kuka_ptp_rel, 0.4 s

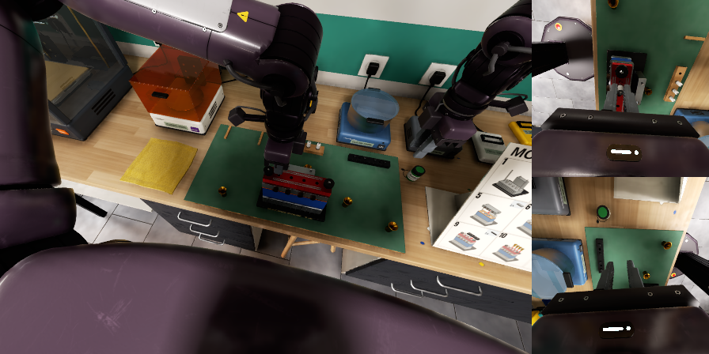R joints 123 40 -128 91 -74 24 39, 530 -266 945, 0 0 -100, -99 -13 0, 24. L joints 122 22 -113 115 -69 22 92, 400 53 940, 0 0 -100, 100 0 0, 11. Torso joints 664. Base. Camera 122 15 1359, 50 13 -86, 24 -97 0

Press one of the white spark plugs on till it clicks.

L: PTP_REL {A1 -0.90, A2 -0.04, A3 -0.56, A4 -0.01, A5 0.45, A6 -1.12, A7 -0.08}
L: GRIP(0.3)
